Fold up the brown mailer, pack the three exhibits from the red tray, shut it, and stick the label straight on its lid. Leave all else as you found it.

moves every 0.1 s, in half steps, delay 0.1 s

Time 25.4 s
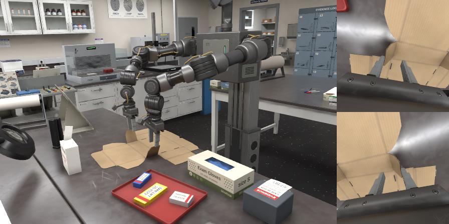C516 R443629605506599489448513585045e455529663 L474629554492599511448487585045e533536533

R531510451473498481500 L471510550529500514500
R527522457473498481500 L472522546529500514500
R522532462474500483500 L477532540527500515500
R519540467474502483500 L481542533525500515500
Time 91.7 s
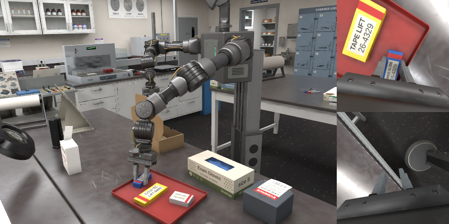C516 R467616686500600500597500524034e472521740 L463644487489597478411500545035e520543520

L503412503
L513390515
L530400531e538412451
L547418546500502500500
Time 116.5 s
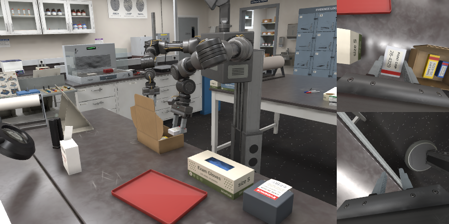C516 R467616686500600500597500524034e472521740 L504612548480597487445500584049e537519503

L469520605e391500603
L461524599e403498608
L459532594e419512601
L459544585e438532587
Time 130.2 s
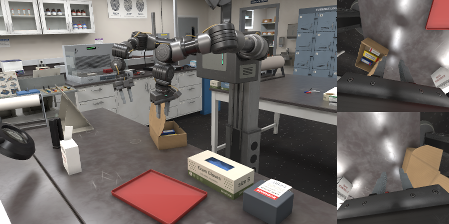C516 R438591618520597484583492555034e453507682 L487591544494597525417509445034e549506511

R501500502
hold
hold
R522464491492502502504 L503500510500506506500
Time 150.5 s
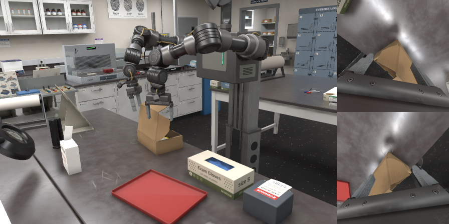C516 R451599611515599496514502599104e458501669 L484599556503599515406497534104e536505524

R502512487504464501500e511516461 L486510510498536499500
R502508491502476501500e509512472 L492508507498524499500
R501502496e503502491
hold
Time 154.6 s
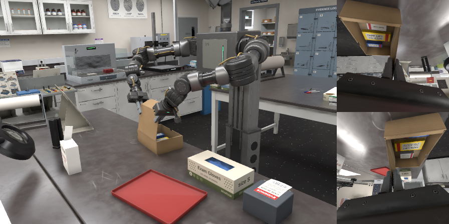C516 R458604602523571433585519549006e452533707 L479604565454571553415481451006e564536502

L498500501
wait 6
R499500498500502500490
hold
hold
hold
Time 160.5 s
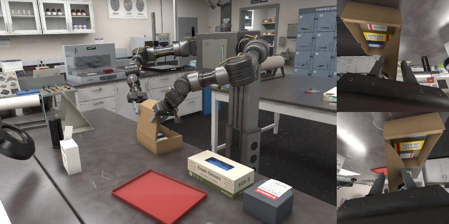C516 R457604603523571433585519549046e452533708 L479604565454571553415481451046e565536501

R480488560502500499511 L538492451501502502500e547484476
R483470555514500498500 L513496452499508504500
R496452543528496496500 L487506462497516505460
R500442529536496494500 L470512469495522506460
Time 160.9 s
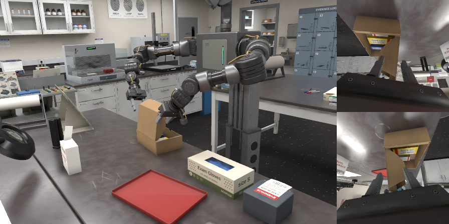C516 R455601614523573436585517550057e453529716 L486603557454570554414480453046e573534497

R502440520538496493500 L468514468495524506460
R509442503538494495500 L467516472496522507461
R518446484538494495500e499422404 L467518481496522507500
R525458463538496495500 L469524488496522507500
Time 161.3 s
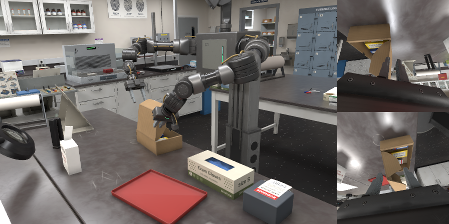C516 R455590618528585456584501554057e451514708 L479606551460570559409475468011e566534500

R525470451538496495500 L469528493496522507500
R525486445538494493500 L468532499496522507500
R525496443538494493500 L469534507495522506500
R527506444538496495500 L470536511495522506500
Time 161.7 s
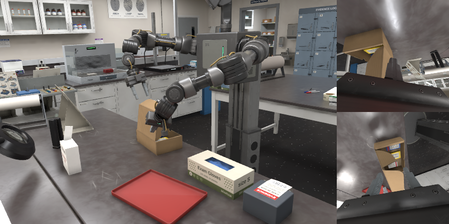C516 R460583610533592480582483555057e454503683 L473611549466569563406469484000e556535506

R529508443534496496500 L472536510496520507500
R533510434524496497500 L474536510496520507500
R534510425515498500500 L476532509495520506500
R523508449 L483518505497514503500
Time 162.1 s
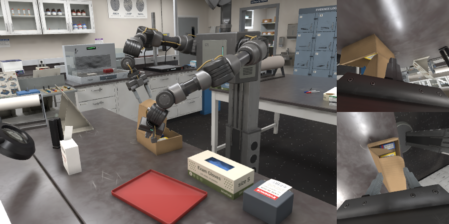C516 R466585597536593503579467552057e465502652 L467619551473570566406465499000e545539516

R509504481 L492506502
R499502502500500500500 L499500502
R499500504
hold
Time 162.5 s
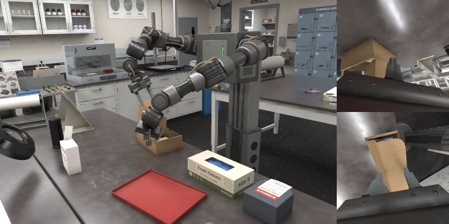C516 R469586591536593506579466551057e471503642 L464621552476570567407464505000e540540521

hold
hold
hold
L500500500
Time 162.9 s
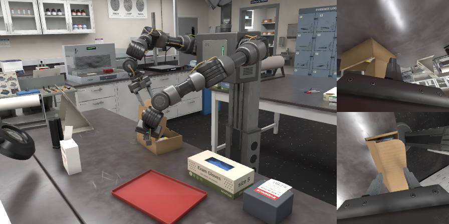C516 R469586591536593506579466551057e471503642 L465621552476570567407464505000e540540521

hold
hold
hold
hold
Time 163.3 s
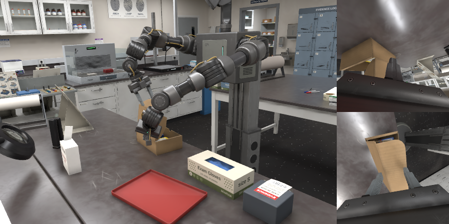C516 R468586591536593506579466551057e471503642 L465621552476570567407464505000e540540521

R494516493500498500495
R490532488500496500500
R493534492
R501524498
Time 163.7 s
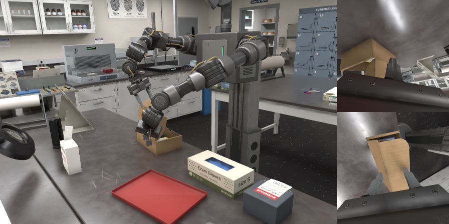C516 R467589590536593506578466552053e473506639 L465621552476570567407464505000e540540521

R506516505497500505500
R511514509494502508505
R525520520491502513500
R541530527491502513512 L496502507
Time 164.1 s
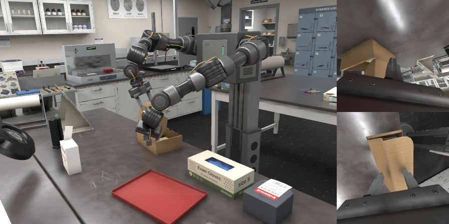C516 R469593590534594505579469552052e470508642 L465621551476570567407464505000e540540521

R549538531490502515500e457518567 L481514535
R548544529490502515508e468520553 L465528565501498502500
R543548525489502514500 L460536585
R533550521491502513511 L462536589
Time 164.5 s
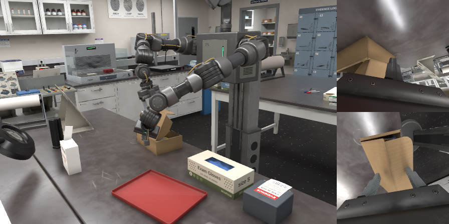C516 R477600596523597498583481553072e462511655 L461624558476570567407463505000e537543526

R525552515493502512500 L466534589500498500500
R520550511493502511500 L471532586500496500500
R510532505 L485520555
R505514503 L494508523
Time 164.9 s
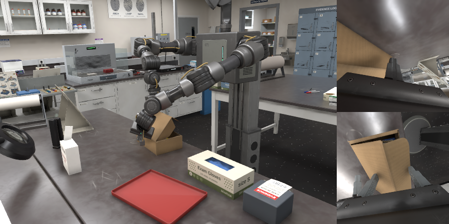C516 R483610599515599492585491552083e459518659 L454631576475570567407463503000e531550538

R500504500501500502497
R500502500500500500509
hold
hold
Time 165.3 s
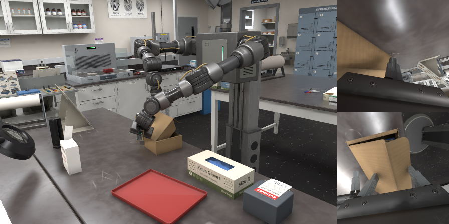C516 R484612599513599491585493552081e459519660 L453632579474570567407463503000e530551539

hold
hold
hold
R496512501501502502507 L514498511500502500500
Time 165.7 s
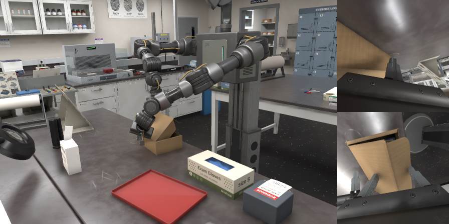C516 R484612599514599491585493552083e459519660 L453632579474570567407463503000e530551539

R492522502499502504500 L525500522
R492526500498502507500 L525500520500502500500
R491524497496502507500 L514500511
R488524495 L506500505
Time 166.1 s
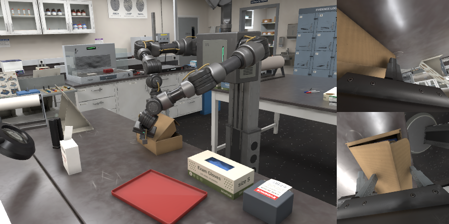C516 R483615599510599490586496551090e459521660 L457632582475570567407463504000e532551535

R485520492497500505500
R485518492
R488516493497500503500
R493516496496502507500 L500500500
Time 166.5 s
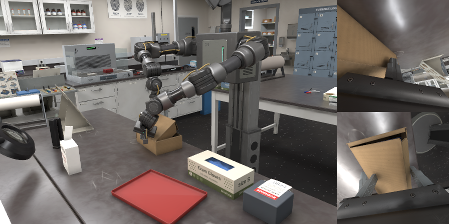C516 R480619598508599488586499551090e459524659 L458632582475570567407463504000e533550535

R499516498493502512500
R502518499491502517500
R504518499489504518500
R504518501490504515500
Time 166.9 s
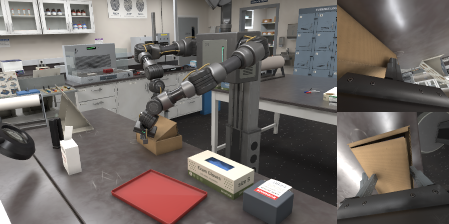C516 R480622598498599483586510549090e459526659 L458632582475570567407463504000e533551535

R506514500493502511500
R507510502497500503500
R509508503501500496519
R517506509505498490500e500500500
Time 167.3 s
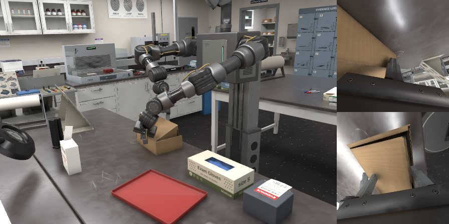C516 R481624598492597479586518548091e459528660 L458632582475570567407463504000e533550535

R525506515510498485500e501500498
R520506513511496482500
R513510509511496482500
R506512505509498483500
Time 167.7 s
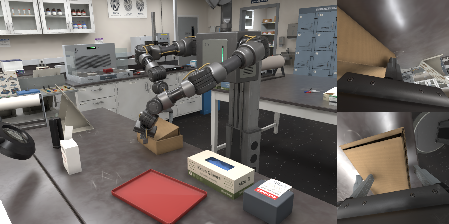C516 R484625600500599484586508550110e459528659 L458632582475570567407463504000e533550535

R505510503509498483500 L499498496
R503510503508498483500 L491492484
R503516503508498485500 L484486467
R503520503509498487500 L493480456
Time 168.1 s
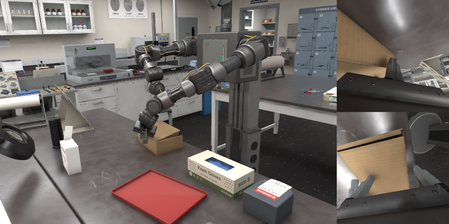C516 R484625601509599489586498551110e459529659 L457631580475570567407463504000e532550535

R503522503507498488500 L507474454
L517472451
R505522503 L519470453
R505512503 L520470454
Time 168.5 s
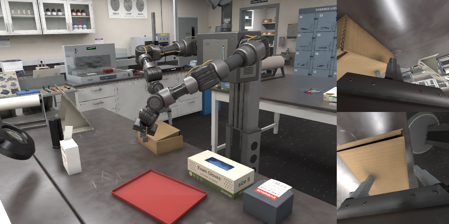C516 R484625601510599489586496551109e459529659 L459625572475570567407463504000e535546530

R503498503 L518470455
R503478503 L518470455
R503460503 L519470459e518468468
R504462501 L513476475
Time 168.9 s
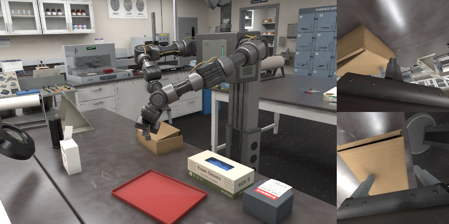C516 R484622601513599491586493551110e459528660 L463619562475570567407463504000e540541521

hold
L502500501
R498502501502500499500
R498502501
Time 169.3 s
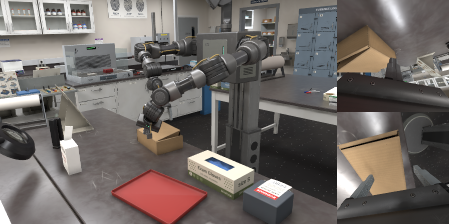C516 R485618601515599492585492551110e459525660 L465617560475570567407463504000e542538519

hold
hold
hold
R501498502 L501498504
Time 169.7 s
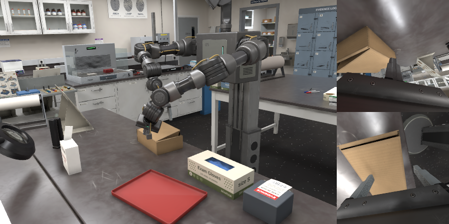C516 R485619601515599493585491551110e459525660 L464617560475570567407463504000e541538519

R500498500
hold
hold
hold
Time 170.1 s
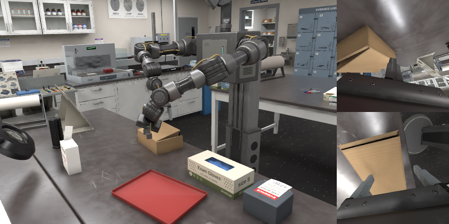C516 R485618601515599492585491551110e459524660 L464617560475570567407463504000e542538519

R503502495496500516500e506488486 L485520527
R503504491495502531500 L468542555
R502508487492502538500 L461556574
R497512488492502538500 L462552570
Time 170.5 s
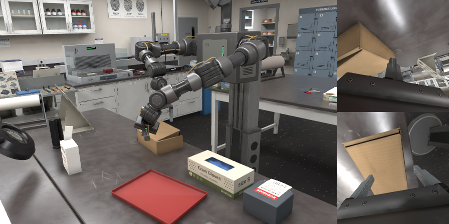C516 R485619600501599490586504551110e460523657 L460623567475570567407463504000e538541524

R492514488490502538500 L479544571
R489514491492502538500 L497532568
R491508492495502525500 L511518545
R494504495 L513506521
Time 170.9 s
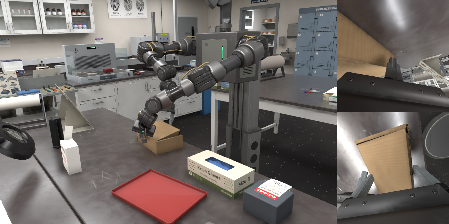C516 R483622597476596484582529549110e465524648 L457631581475570567407463504000e532549534

R493502496 L509500503
R491502498 L503500503
R491500498
R493498498
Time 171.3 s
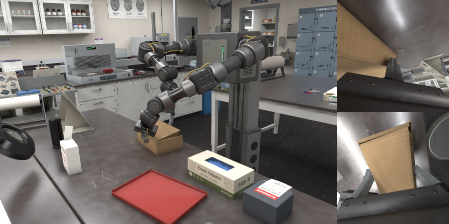C516 R482622597474595484582530548110e466524647 L458631583475570567407463504000e533549533

hold
hold
hold
R494498493501502502500
R491496490499502504500
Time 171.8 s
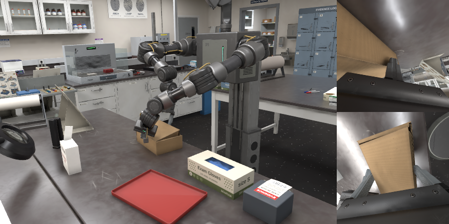C516 R482622597474595484582530548110e466524647 L458631582475570567407463504000e533549533

R488486489
R489474493
R489464493
R488460493
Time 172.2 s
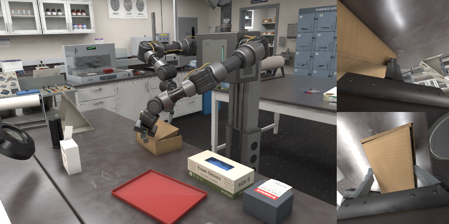C516 R481619595474595485582530548110e466522646 L458631582474570566407463503000e533549533

R485458492e500466500
R485460490e499464504
R485466492e501472502
R490474495e501482502
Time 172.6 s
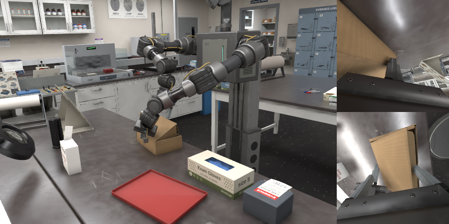C516 R479611594474595485582530548110e466515647 L458631582474570566407463503000e533549533

R495480497e501484502
R502484501
R505488503
R505490503 L502500501
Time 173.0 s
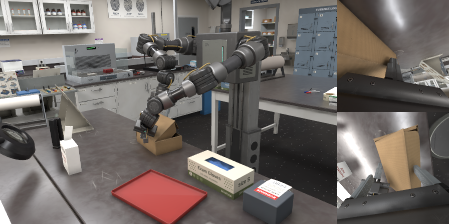C516 R478606594473595485582531548110e466511647 L458631582474570567407463503000e533549533

L495496483
R498496499 L487490462
R493488496 L496478445
R489476493 L512468442
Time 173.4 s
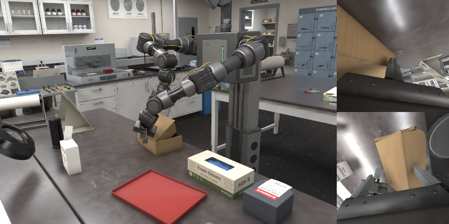C516 R479605594473595484582531548110e466511647 L457630579475570567407463504000e533549534

R487466491 L524462441
R485464490 L529460443
R480462487 L528462446
R476458488 L524464449
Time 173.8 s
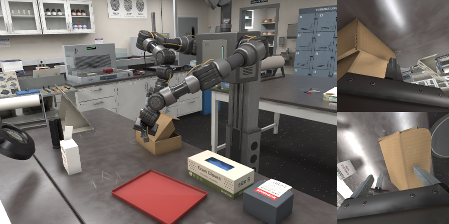C516 R476599592473595484582532548110e466506649 L461623567475570567407463504000e537543525

R488454501e507450508 L515476466
R502454514e511436509
R508466514
hold
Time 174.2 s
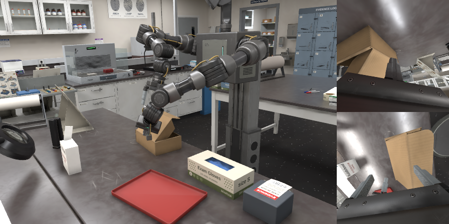C516 R474590592472595484582532548110e467497651 L464618560475570567407463504000e541539519

hold
R498502501
hold
hold
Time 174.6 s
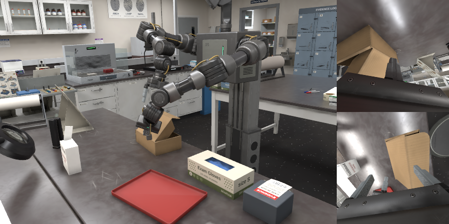C516 R474588593472595484582532548110e467495651 L464618560475570567407463504000e541539519

hold
L500498500
hold
hold
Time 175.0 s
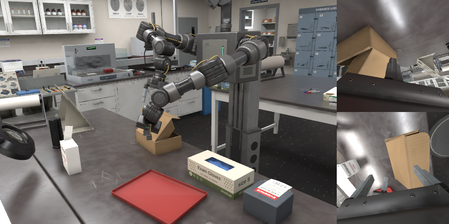C516 R474588593472595484582532548110e467495651 L464618560475570567407463504000e541539520

hold
R511510522504500499460 L522500481497500511538
R520520546506502498500 L546498464497498524500
R528524559508502500500 L558496458495496533500
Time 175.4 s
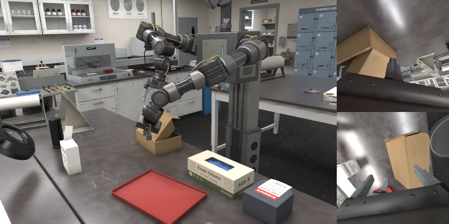C516 R475589595473595485582531548110e467495651 L465618559473570566408461504000e543539517

R530524558508502500500e495504506 L560494463496496537500e604508428
R528526559508500500500e504490499 L558492477495496539500
R524526560508502498500e506486498 L558494491495496539500
R524526560508502498500e503496497 L557492508495496539500
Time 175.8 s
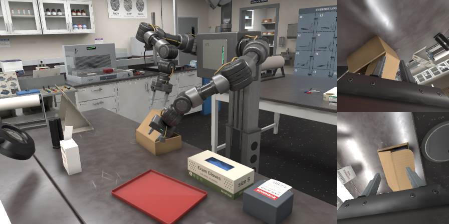C516 R480594606473596490583528549070e466496653 L477617551455563563420440504038e564541503

R524526560508502498500 L555492517495496539500
R523526558508500498500 L554490526497496538500
R525526557508502500500 L555492530497496538500
R526526559508502500500 L553492532495496539500
